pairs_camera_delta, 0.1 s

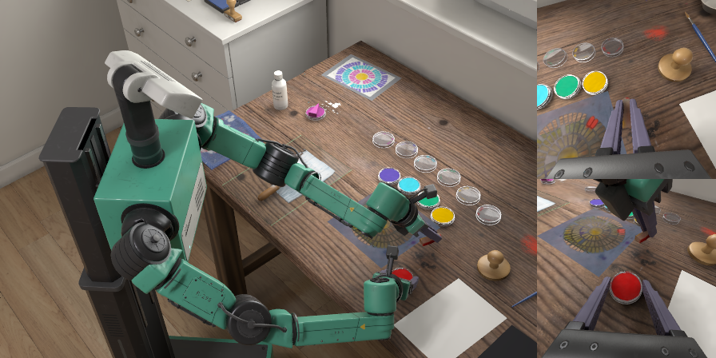R 315 232 1769, 36 -5 93, 91 23 -34, 57. L 405 136 1822, 62 39 68, 36 63 -69, 11. Camera 1438, -8 -72 -69

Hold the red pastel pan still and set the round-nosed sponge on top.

R: position x=+0 y=+1 z=+1 rotation rx=-0.1 ry=+0.0 rz=+0.1 grip=-3 | L: position x=-18 y=+1 z=-26 rotation rx=+0.6 ry=+5.7 rz=+5.6 grip=-1
